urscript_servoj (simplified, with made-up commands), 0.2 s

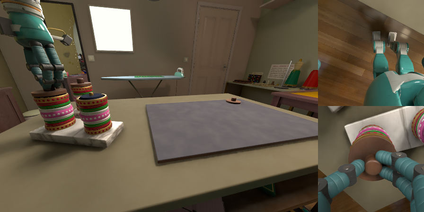R joints 114 19 -70 45 -89 96 16, 594 35 154, -1 2 -100, -83 -56 0, 14, tips 0 -16 145, 12 14 146, -12 17 147. L joints 105 68 -37 124 -57 115 0, 328 179 305, 0 0 -100, 0 -100 0, 126, tips 0 75 145, 12 -74 147, -12 -74 147. Torso joints 436. Base. Head -34 20. Camera 181 -52 193, 78 -53 -34, -56 -83 0
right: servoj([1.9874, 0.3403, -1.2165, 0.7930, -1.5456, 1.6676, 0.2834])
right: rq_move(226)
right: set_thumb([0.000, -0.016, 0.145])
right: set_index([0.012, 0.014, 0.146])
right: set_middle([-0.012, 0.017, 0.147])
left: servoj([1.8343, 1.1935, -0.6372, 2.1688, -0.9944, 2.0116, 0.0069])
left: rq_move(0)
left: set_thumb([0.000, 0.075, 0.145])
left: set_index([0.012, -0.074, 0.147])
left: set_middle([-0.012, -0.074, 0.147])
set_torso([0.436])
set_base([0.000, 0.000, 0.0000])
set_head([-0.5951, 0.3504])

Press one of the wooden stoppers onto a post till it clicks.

right: servoj([1.9904, 0.3385, -1.2149, 0.7844, -1.5444, 1.6701, 0.2776])
right: rq_move(255)
right: set_thumb([0.000, -0.014, 0.145])
right: set_index([0.012, 0.011, 0.145])
right: set_middle([-0.012, 0.013, 0.146])
left: servoj([1.8294, 1.1933, -0.6389, 2.1695, -0.9975, 2.0097, 0.0046])
set_base([0.000, 0.000, -0.0001])
set_head([-0.5923, 0.3494])
